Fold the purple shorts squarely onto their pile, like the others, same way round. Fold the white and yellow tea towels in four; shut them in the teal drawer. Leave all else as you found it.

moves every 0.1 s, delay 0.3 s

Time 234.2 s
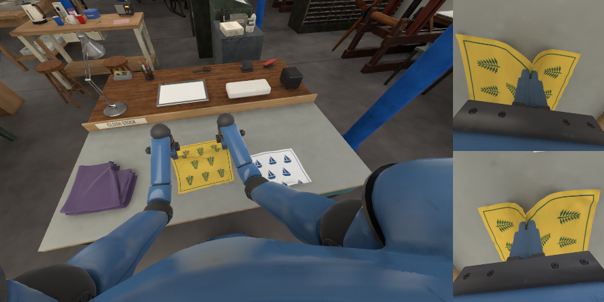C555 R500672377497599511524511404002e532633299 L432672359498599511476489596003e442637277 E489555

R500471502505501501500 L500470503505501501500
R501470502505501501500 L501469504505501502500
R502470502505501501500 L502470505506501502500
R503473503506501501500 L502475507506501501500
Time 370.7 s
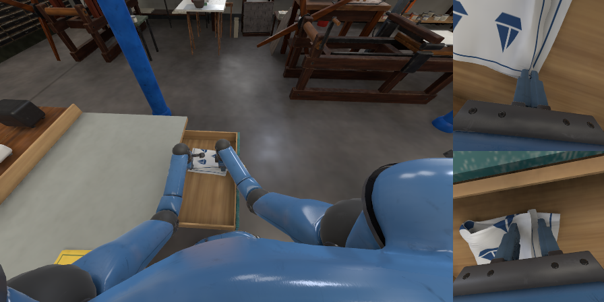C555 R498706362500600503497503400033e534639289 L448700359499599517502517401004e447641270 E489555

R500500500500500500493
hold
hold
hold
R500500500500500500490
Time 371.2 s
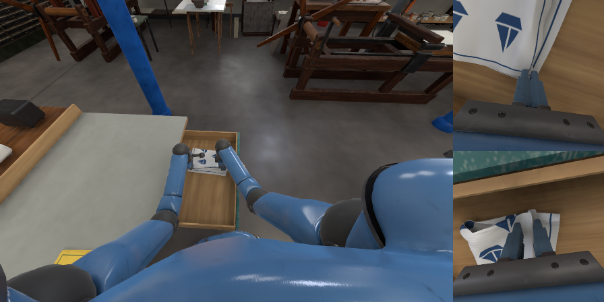C555 R498706362500600503497503400020e534639289 L448700359499599517502517401004e447641270 E489555

R500500500500500500490
R500499500500500500503
hold
R500500500501500500497
hold
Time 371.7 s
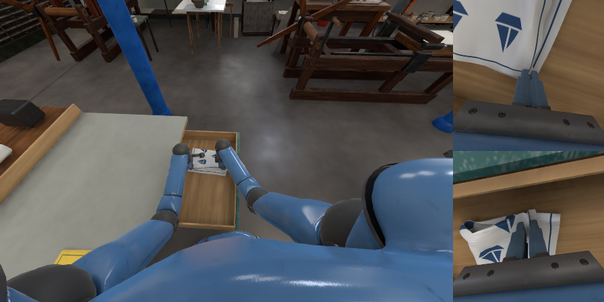C555 R498706362500600503497503400010e534639289 L448700359499599517502517401004e447641270 E489555

R500500499500500500500
R500499500500500500496
hold
hold
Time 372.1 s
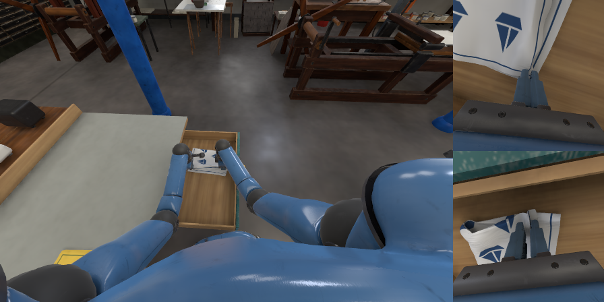C555 R498706362500600504497504400012e534640289 L448700359499599517502517401004e448641269 E489555

R500500499500500500495
hold
hold
hold
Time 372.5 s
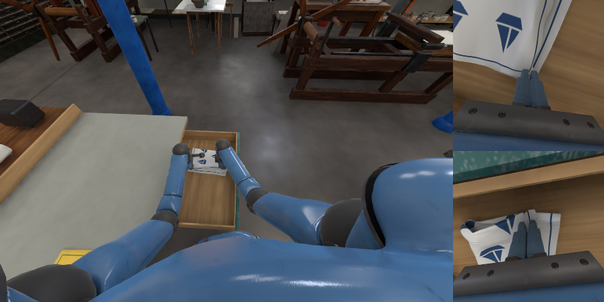C555 R498706362500600504497504400007e534639289 L448700359499599517502517401004e448641269 E489555

hold
hold
hold
hold
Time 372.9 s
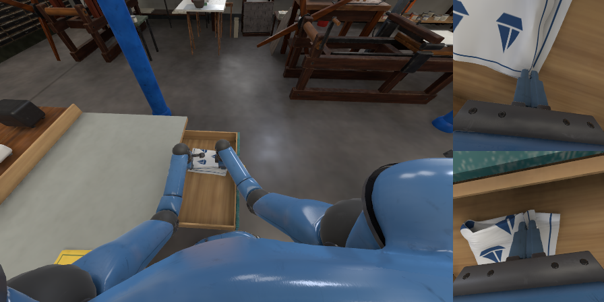C555 R498706362500600503497503400004e534640289 L448700359499599517502517401004e448641269 E489555

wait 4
R501499500
R501498500
R500497500499500500500
R500495500
R500493500
R500493499499501500500
R500493499
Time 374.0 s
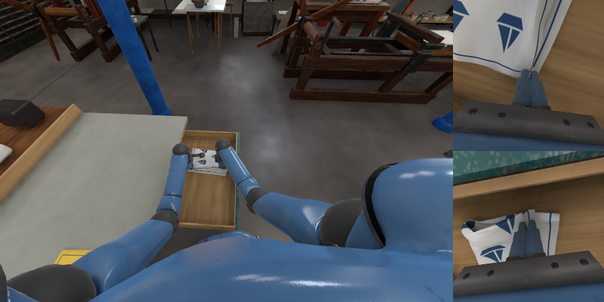C555 R498705362500600503497503400004e534639289 L448700359499599517502517401004e447641270 E489555

R500493499499500500500
R500494499499500500500
R500494499499501500500
R500495499
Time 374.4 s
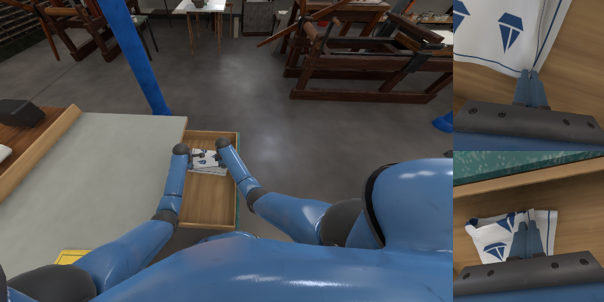C555 R498702361500600502496502400004e534639289 L448700359499599517502517401004e447641270 E489555

R500496499499500501500
R500497498498500501500
R500497498498501500500
R500497497498501500500
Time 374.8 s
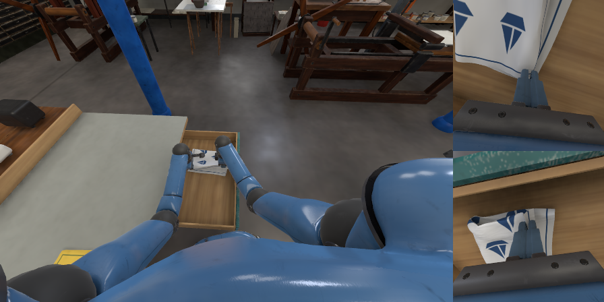C555 R498700361500600500495500400004e534639289 L448700359499599517502517401004e448641269 E489555

R500497497498501500500
R500498497498501500500
R499498497498501500500
R499498496498501500500
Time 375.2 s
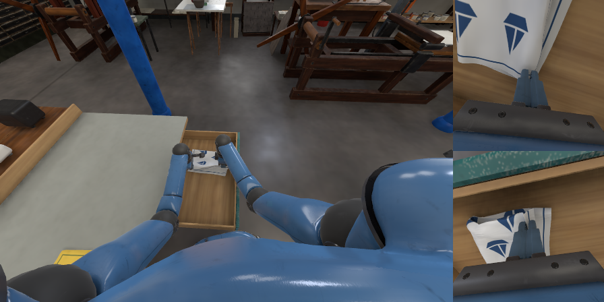C555 R498699360499600497494497400004e534639290 L448700359499599517502517401004e448641269 E489555

R499498496497501500500
R499498496
R499499497498501500500
R500500497498501500500
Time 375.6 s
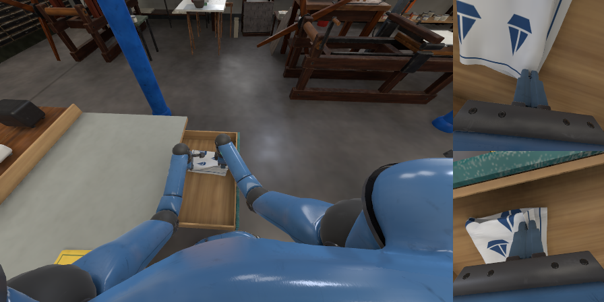C555 R497698358499600494492494400004e533639290 L448700359499599517502517401004e447641269 E489555

R500500497498501501500
R500500497497501501500
R499501497
R499502497498501500500
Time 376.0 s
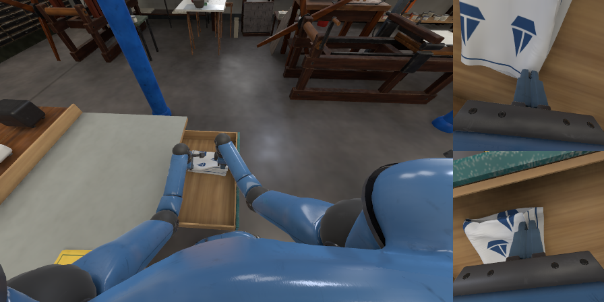C555 R497698357499600491491491401004e533638291 L448700359499599517502517401004e448641270 E489555

R499503497498501500500
R500503498498501500500
R500504498498501500500
R500504498498501500500
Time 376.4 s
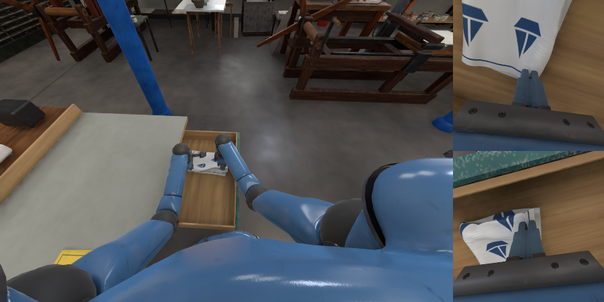C555 R497698356498599488490488401004e533638291 L448700359499599517502517401004e447641269 E489555

R500504498498500500500
R499504498498500501500
R499503498
R500502499499501500500
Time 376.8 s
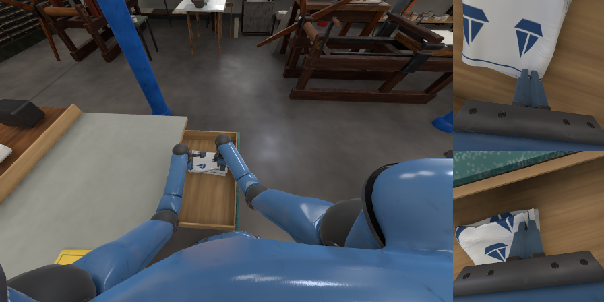C555 R497700355498599485489485402004e533638292 L448700359499599517502517401004e447641269 E489555

hold
hold
hold
hold
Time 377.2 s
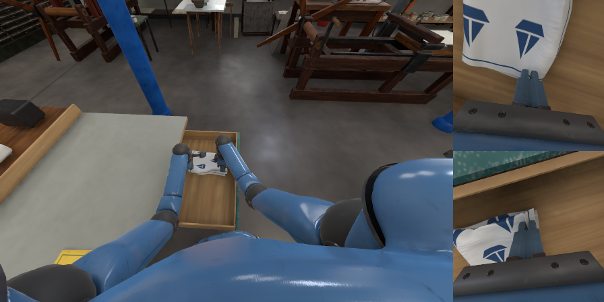C555 R497702355498598483488482402004e533637293 L448700359499599517502517401004e447641270 E489555

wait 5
R500500500500500500507
hold
R500500499500500500510
R500499499500500500504
R499499500500500500503 L500499500500500500504
R499500500
R500500499500500500513 L500499500
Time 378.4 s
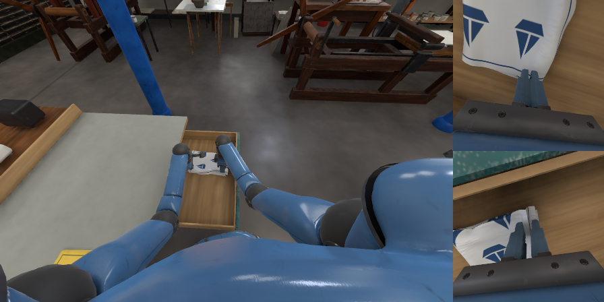C555 R497702354498598483488482402014e533637293 L448700359499599517502517401004e448641269 E489555

L500498499
R500499499500500500523 L500498499500500500503
hold
R500499499500500500503 L500498500500500500503
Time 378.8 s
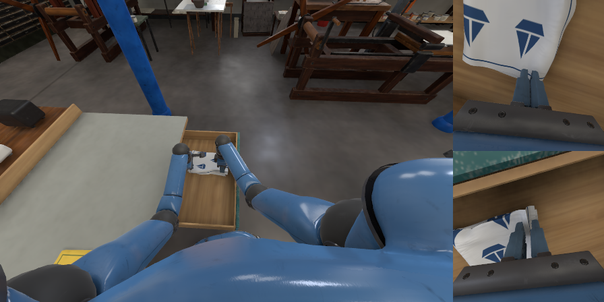C555 R496702354498598483488483402021e533637293 L448700359500599517502517401006e448641270 E489555

hold
R500499500501500499500 L500497499500500500503
R500498500 L500497499
R500497499501499500500 L500497499500500500504
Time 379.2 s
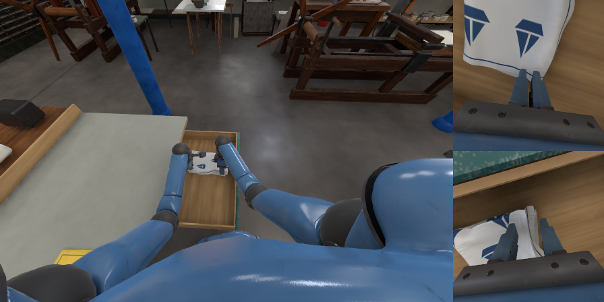C555 R496702354498598483488482402040e533637293 L448699359500599517502517401010e448641269 E489555

R500496499503499500500 L500495498501500500500
R500495499505500500500 L500493497502500500504
R500491498507499499500 L500491496503500500500
R499487496508499499503 L500488494504501500503
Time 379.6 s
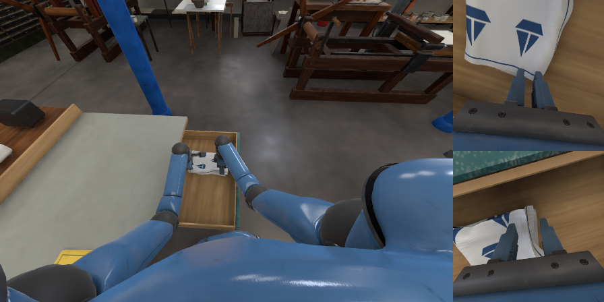C555 R496701354498599485489484402040e533638292 L448698359500599517502517402017e448641269 E489555

R499484494508499499500 L499486492504501500500
R499482494508499499504 L499484490504500500504
R498481493508499499500 L499483489504500500500
R498481492508499499500 L499483489504501500503
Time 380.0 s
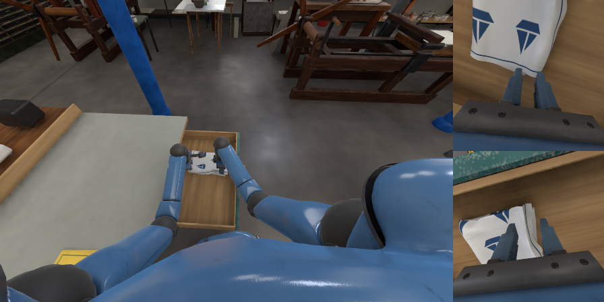C555 R496696353500600495489495401040e534641286 L448693357500597522501522403024e447643265 E489555

R499481492509499499500 L499483490504501499500
R498482492509499499500 L499484490504501499503
R498483491508499500500 L498484490504501500500
R498482491508499500500 L498484489505501500500
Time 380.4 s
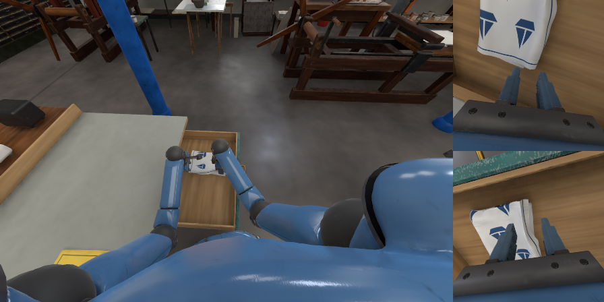C555 R495688350501600508491509401044e536644279 L448686352500596529500529404031e447645258 E489555

R498482490508499499500 L498484488505501500500
R498482488508499499500 L497483488504501500505
R497482488508499499500 L497483488504501500500
R497482487509499499500 L497483487505501500500
